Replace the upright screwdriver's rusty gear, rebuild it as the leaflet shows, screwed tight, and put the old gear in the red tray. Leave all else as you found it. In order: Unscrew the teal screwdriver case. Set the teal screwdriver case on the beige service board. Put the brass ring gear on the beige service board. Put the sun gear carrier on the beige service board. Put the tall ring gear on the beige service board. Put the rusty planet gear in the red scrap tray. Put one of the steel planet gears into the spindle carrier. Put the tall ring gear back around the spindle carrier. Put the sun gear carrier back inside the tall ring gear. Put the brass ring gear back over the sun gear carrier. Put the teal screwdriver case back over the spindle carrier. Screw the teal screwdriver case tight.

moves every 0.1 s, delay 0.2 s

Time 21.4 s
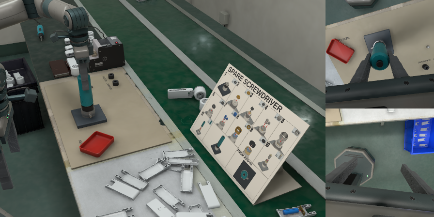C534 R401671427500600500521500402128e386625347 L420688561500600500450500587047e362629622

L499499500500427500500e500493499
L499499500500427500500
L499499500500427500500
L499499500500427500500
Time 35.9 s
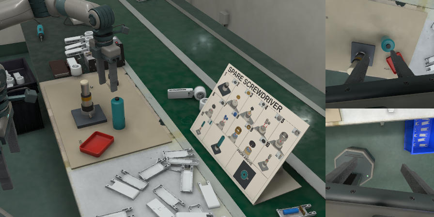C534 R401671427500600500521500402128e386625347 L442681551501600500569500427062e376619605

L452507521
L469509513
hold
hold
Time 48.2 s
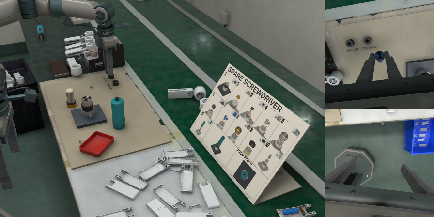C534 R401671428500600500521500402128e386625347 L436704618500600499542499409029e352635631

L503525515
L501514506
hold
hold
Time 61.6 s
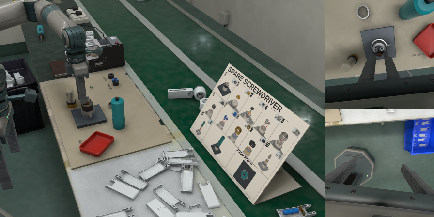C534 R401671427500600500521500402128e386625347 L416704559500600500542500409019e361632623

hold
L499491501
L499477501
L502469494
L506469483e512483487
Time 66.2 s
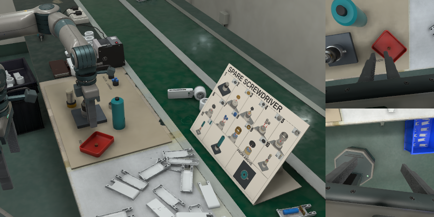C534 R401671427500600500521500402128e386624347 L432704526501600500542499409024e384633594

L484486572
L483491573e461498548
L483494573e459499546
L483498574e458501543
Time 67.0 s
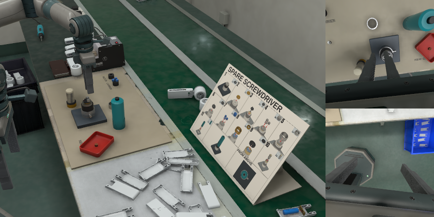C534 R401671427500600500521500402128e386624347 L422698571500600499542499409024e358629625

L484514572
L484519571e461510524
L484524569e465511520
L485531565e468512517
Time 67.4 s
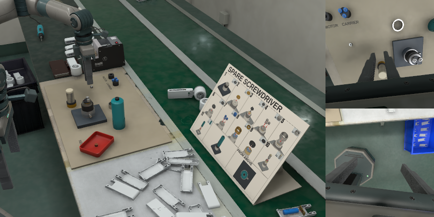C534 R401671428500600500521500402128e386625347 L416701593500600499542499409024e344632636

L486537559
L490541545
L493539531
L495528516
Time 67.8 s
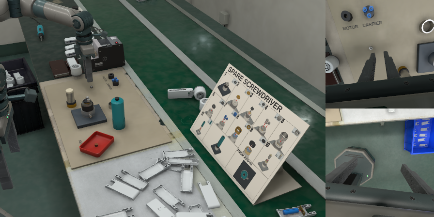C534 R401671428500600500521500402128e386625347 L412711614500600499542499409024e333635642

L497515508
L499505502
hold
hold
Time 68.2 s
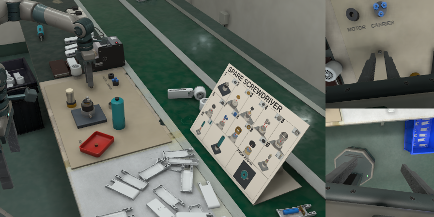C534 R401671428500600500521500402128e386625347 L410720619500600499542500409024e329640643

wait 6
L499499499
hold
hold
L500503499500503500500
L500507498500505500500
L500511499
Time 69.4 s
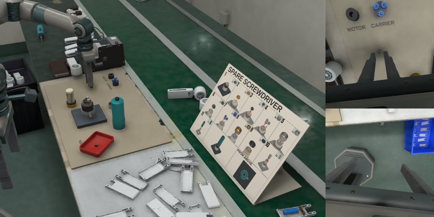C534 R401671428500600500521500402128e386625347 L411721619500600500542500409024e329640643

L500511499
hold
L499503500
hold
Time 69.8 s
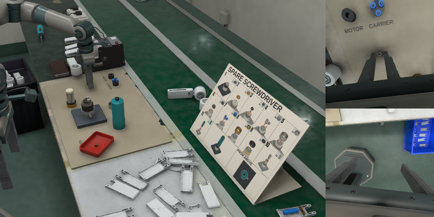C534 R401671428500600500521500402128e386625347 L411724619500600500538500407024e330641643

hold
hold
L499499499500500500484
hold
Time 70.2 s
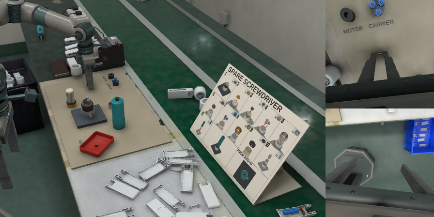C534 R401671428500600500521500402128e386625347 L411725619500600500538500407024e330642643

hold
hold
L499497500
L499485500
L500470499
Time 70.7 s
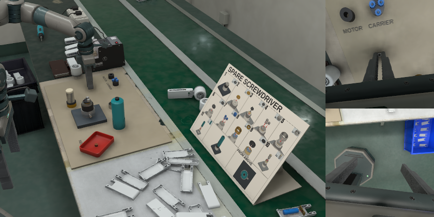C534 R401671428500600500521500402128e386625347 L411725619500600500538500407010e330642643

L500456491e502482500
L501450481e506479497
L502452467e513478494
L503457455500499500500e519481491
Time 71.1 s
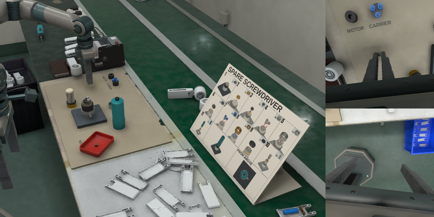C534 R401671428500600500521500402128e386625347 L411716618500600500538500407010e330639643

L504464446
L504469441500498501500
L504474438
L504477436500498500500
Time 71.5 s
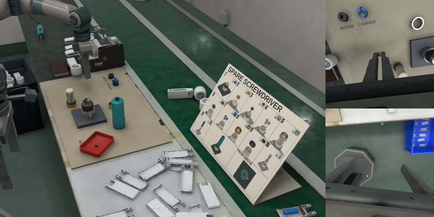C534 R401671428500600500521500402128e386625347 L413701602500600500539500408010e336632640

L504481435
L504485434500498500500e537490475
L505490433
L504495435
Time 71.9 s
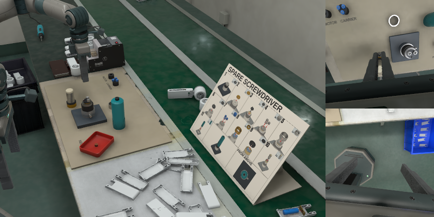C534 R401671428500600500521500402128e386625347 L415695582500600500541500409010e347629633

L504502444
L502508457499499500500
L501508473
hold
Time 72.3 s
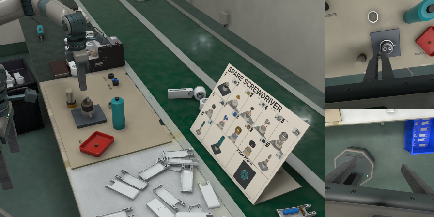C534 R401671427500600500521500402128e386625347 L417695565500600501542501409010e357627627

hold
hold
hold
hold
hold
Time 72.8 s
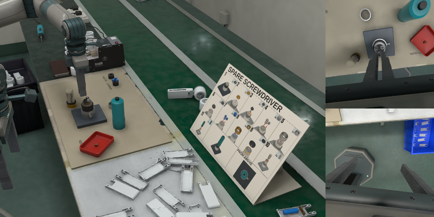C534 R401671427500600500521500402128e386625347 L417697560500600500542500409010e360628623

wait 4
L498500501
hold
hold
L499499501
hold
hold
L499499499
L498501498
L497502497
L497503498
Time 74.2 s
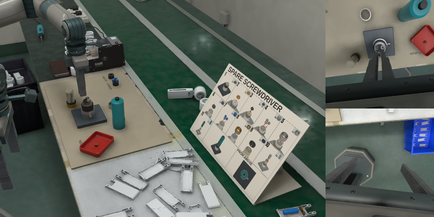C534 R401671427500600500521500402128e386625347 L417697560500600500542500409010e360629623

L498504499
L499504500
L499505500
L499505500
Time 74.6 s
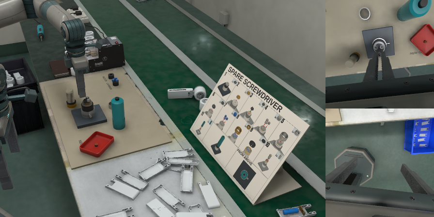C534 R401671427500600500521500402128e386625347 L416698559500600500542500409010e360629623

L499506500
L499506500
L499506500
L499505500
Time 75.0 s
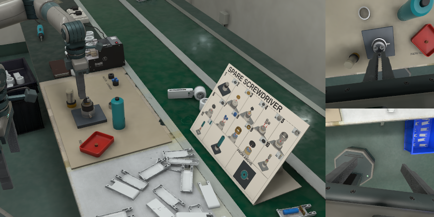C534 R401671427500600500521500402128e386625347 L416700559500600500542500409010e361631623

L499505500
L499505500
L499505500
L499505500
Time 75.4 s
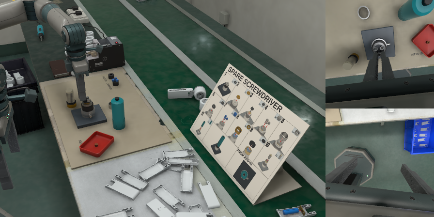C534 R401671427500600500521500402128e386625347 L416702559500600500542500409010e361631623

L499504501
hold
L499501501
hold
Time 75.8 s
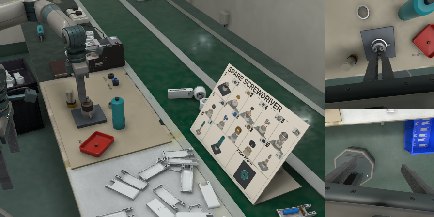C534 R401671427500600500521500402128e386625347 L416704559500600500542500409010e361632623

hold
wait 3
L499500500500500500540
L499500500500500500540
L499500500500500500530
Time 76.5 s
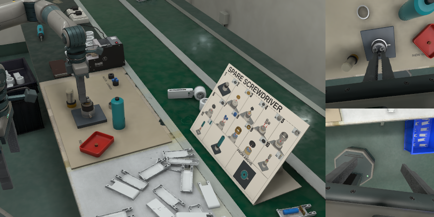C534 R401671427500600500521500402128e386625347 L416704559500600500542500409011e361633623

hold
L499496500
L499491500e500493500
L504484504
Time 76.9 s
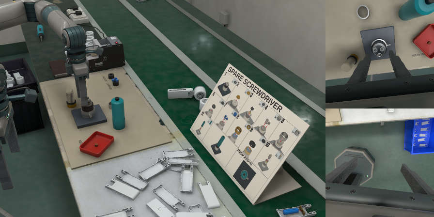C534 R401671427500600500521500402128e386625347 L416704559500600500542500409055e361633623

L513477511
L525480521
L536490531
L544504537
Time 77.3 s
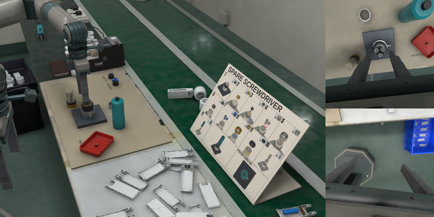C534 R401671427500600500521500402128e386624347 L420698562500600500542500409055e361629623

L546517539
L544529537
L539540533e512521489
L530545526e512522488
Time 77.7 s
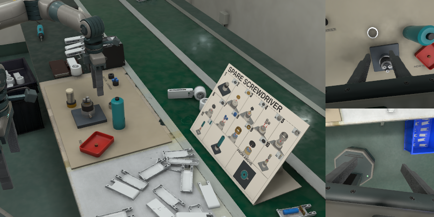C534 R401671427500600500521500402128e386624347 L432700572499600499542500409055e362631622

L520545518e508523491
L511536511e505518494
hold
L501510502
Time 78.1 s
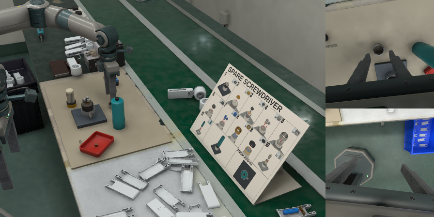C534 R401671427500600500521500402128e386624347 L441714580499600499542500409055e366637619

hold
hold
L499500500
hold
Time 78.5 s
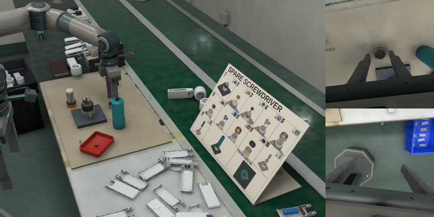C534 R401671427500600500521500402128e386625347 L442718581500600500542500409055e366640618

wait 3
L499505500
L499511500
L499516500
L499516500
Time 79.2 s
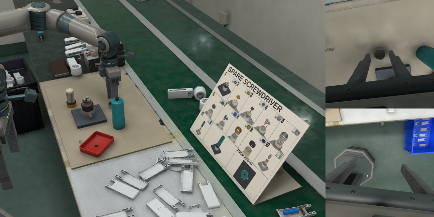C534 R401671427500600500521500402128e386625347 L442720581500600500542500409055e366641618

L499511501
hold
hold
hold
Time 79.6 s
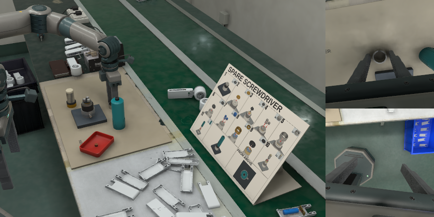C534 R401671427500600500521500402128e386625347 L442724581500600500542500409055e366643618

hold
L499499500500500500474
hold
hold
hold
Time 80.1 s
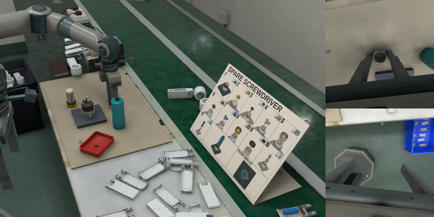C534 R401671427500600500521500402128e386625347 L442724581500600500542500409039e366643618

L499491500
L499477500
L496460498
L491447493
L482441486e494469506
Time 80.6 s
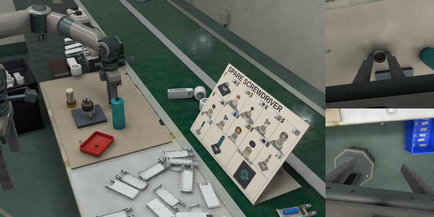C534 R401671427500600500521500402128e386625347 L442722581500600500542500409039e366642618

L471442476
L460450468
L452462460
L452479460
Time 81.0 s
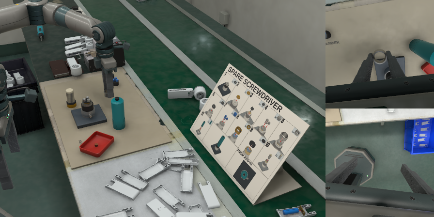C534 R401671427500600500521500402128e386625347 L437703576501600500542500409039e363631621

L459498467
L471508477
L483509487
hold
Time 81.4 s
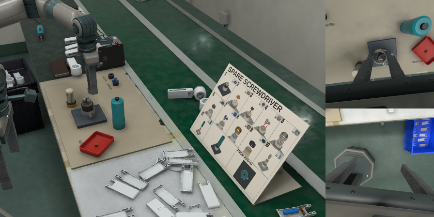C534 R401671427500600500521500402128e386625347 L425696565501600500542500409039e361629622

hold
hold
hold
hold
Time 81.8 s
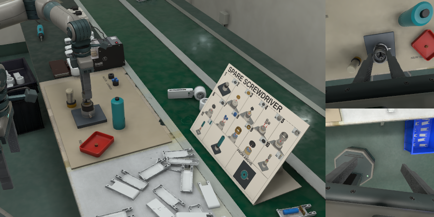C534 R401671427500600500521500402128e386625347 L421699562500600500542500409039e361630623

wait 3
L498500499
L497501498
L497502497
L498503498
L498503499
hold
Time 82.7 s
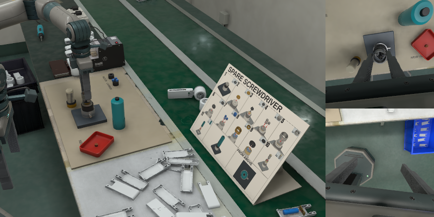C534 R401671427500600500521500402128e386625347 L420699561500600500542500409039e361630623

hold
hold
L499499500
hold
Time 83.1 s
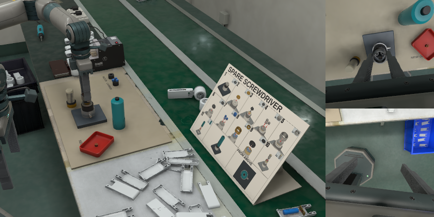C534 R401671427500600500521500402128e386625347 L420700561499600500542500409039e361631623

hold
L501499499
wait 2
L498499501
Le500498500
hold
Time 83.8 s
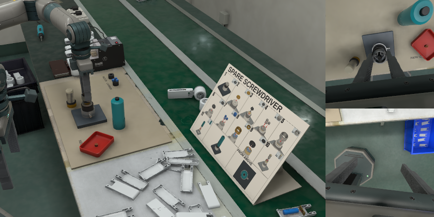C534 R401671427500600500521500402128e386625347 L420700560499600500542500409039e362631622

hold
hold
hold
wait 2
L499500500
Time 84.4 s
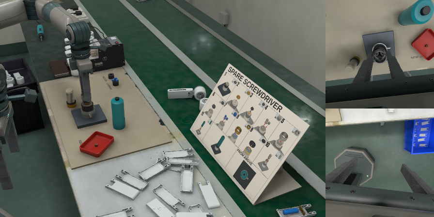C534 R401671427500600500521500402128e386624347 L420700561499600500542500409039e362630622

L499502500
L499504500
L499505500
L499505500
L499505500
L499505500
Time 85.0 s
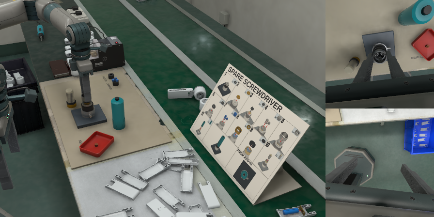C534 R401671427500600500521500402128e386624347 L420702561499600500542500409039e362631622

L499505501
L499505501
L499506501
hold
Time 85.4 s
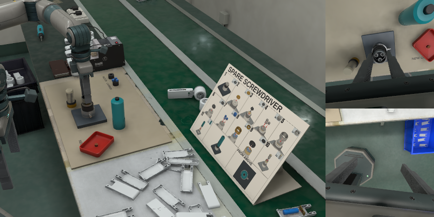C534 R401671427500600500521500402128e386624347 L420704561500600500542500409039e362632622

L499503500
hold
hold
hold
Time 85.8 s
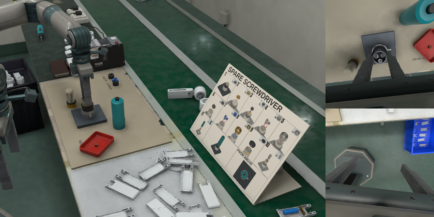C534 R401671427500600500521500402128e386624347 L420705561499600500542500409039e362633622

hold
L499500500500500500515
hold
hold
hold
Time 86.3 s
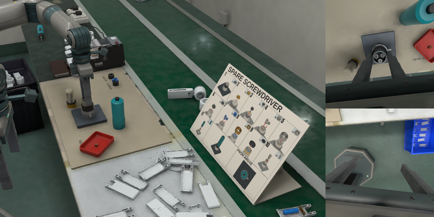C534 R401671427500600500521500402128e386624347 L420705561500600500542500409054e362633622

L499497501
L499490501
L499482503
L503477514
L507477528
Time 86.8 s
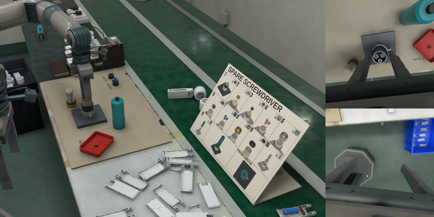C534 R401671427500600500521500402128e386624347 L420705561499600500542500409054e362633622

L513483546e485493513
L517490560e481495516
L519497569
L520502571
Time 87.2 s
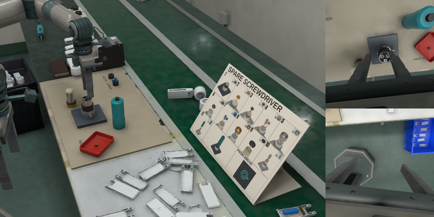C534 R401671427500600500521500402128e386624347 L422698568500600500542500409054e359630625

L520506572
L520510572
L520514572
L520517571501500499500e497509502
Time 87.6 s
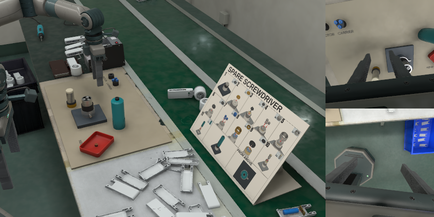C534 R401671428500600500521500402128e386625347 L428698589499600499542500409054e353630629

L520522570e501511499
L518527566e506513496
L515532553e509515493
L511533539
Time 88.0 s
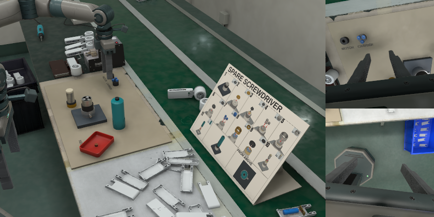C534 R401671428500600500521500402128e386624347 L435704615499600499542499409054e352634630

L506525523
hold
hold
hold
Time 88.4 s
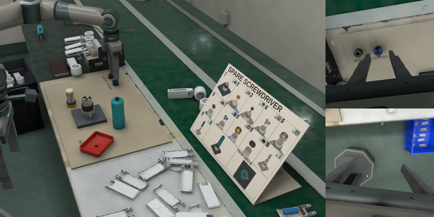C534 R401671428500600500521500402128e386625347 L438713626499600499542499409054e354638629

hold
hold
hold
hold
hold
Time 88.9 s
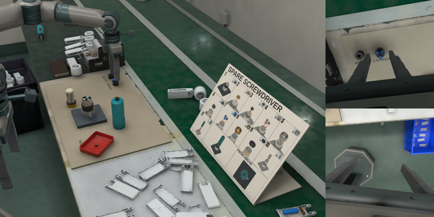C534 R401671428500600500521500402128e386625347 L439715627500600500542500409054e354638629

hold
hold
L499499499
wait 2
L499504499500500500490
L499510499
L499514499500499500500
L499514499
L499509499
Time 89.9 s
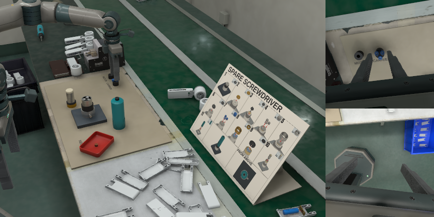C534 R401671428500600500521500402128e386625347 L439717627500600500542500409044e354640629

hold
L499501500
L499500500
hold
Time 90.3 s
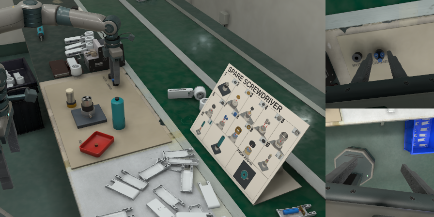C534 R401671428500600500521500402128e386625347 L439720627500600500543500410044e354641629

hold
L499499500500500500481
hold
hold
hold
